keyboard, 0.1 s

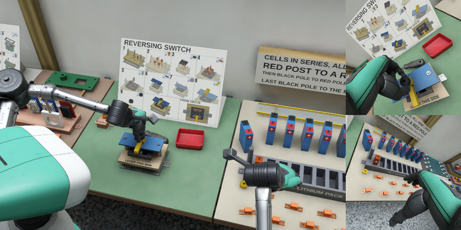R 218 857 585, 0 100 0, 68 0 73, 96, tips 15 -12 123, 21 106 124, 4 106 125, -13 107 122, -28 104 102. L -158 946 895, 1 100 -2, -23 -2 -97, 12, tips 14 -28 124, 16 -64 125, 7 -45 63, -10 -42 56, -22 -42 51. Base. Camera 1926, -4 69 72, 100 5 0

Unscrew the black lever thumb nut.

L> q12 x12
